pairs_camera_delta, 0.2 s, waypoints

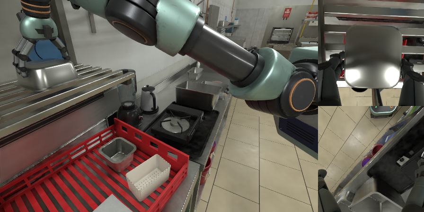R 549 -93 1098, -1 89 46, -96 12 -25, 126, tips 0 -101 126, 12 101 129, -12 101 129. L -359 -127 507, -28 76 59, 50 -41 76, 122, tips 0 75 145, 12 -64 147, -12 -65 147. Camera 1628, 0 -88 -47

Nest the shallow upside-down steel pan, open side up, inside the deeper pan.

R: position x=-6 y=-4 z=-4 rotation rx=-2.7 ry=-0.1 rz=+6.6 thumb thumb_x=+0 thumb_y=+12 thumb_z=+10 index index_x=+0 index_y=-12 index_z=+8 middle middle_x=+0 middle_y=-12 middle_z=+8 | L: position x=+12 y=-8 z=+6 rotation rx=+1.8 ry=+5.5 rz=+2.5 grip=-15 thumb thumb_x=+0 thumb_y=-26 thumb_z=+7 index index_x=+0 index_y=+23 index_z=+2 middle middle_x=+0 middle_y=+24 middle_z=+2
